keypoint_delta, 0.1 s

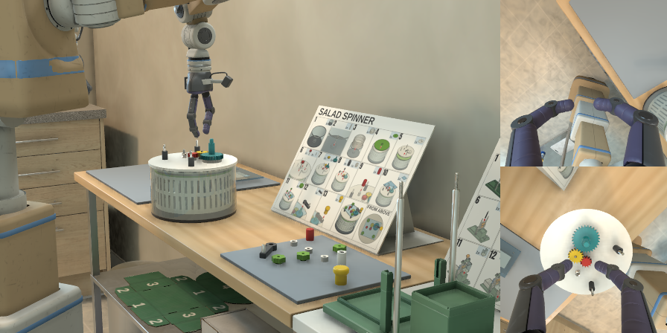R -125 286 1815, 1 100 0, -40 0 -91, 34, tips 0 -25 146, 0 25 147. L -517 249 2058, -2 100 -1, 99 2 -12, 26, tips 0 22 130, 0 -21 130. Base. Camera 500, 0 21 98, 100 1 0

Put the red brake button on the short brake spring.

R553500459509499499490499499t500500500i500500500 L501500499505499500496499501t500501499i500500500 B500500500
